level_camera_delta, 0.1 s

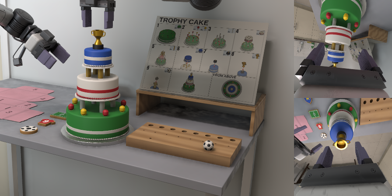R -147 107 1229, 0 100 0, 92 0 -39, 63. L -285 234 1287, 75 64 -17, 22 0 98, 94. Base. Camera 465, 1 26 96, 100 -4 0

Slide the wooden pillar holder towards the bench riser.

R495490456500500500500 L500500499 B500500500
